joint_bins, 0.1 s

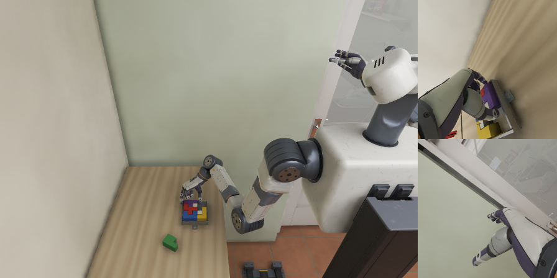R joints 71 41 -41 132 -159 74 -35, 550 -94 690, 60 79 7, 79 -61 2, 96, tips 15 -12 123, 21 106 124, 4 106 125, -13 107 122, -28 104 102. L joints 7 9 20 86 -38 -100 54, 359 505 41, -43 1 -90, -2 -100 0, 48, tips 15 -4 125, 15 -90 125, 6 -44 66, -10 -41 59, -22 -40 53. Torso joints 900. Camera -461 461 984, 82 -4 -57, -3 -100 2

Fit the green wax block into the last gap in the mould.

128 128 128 128 128 128 128 255 128 128 128 128 128 128 128 128 128 128 128 128 128 128 128 128 128 128 128 128 128 128 126 128 128 128 128 128 128 128 128 130 128 128 130 128 128 128 128
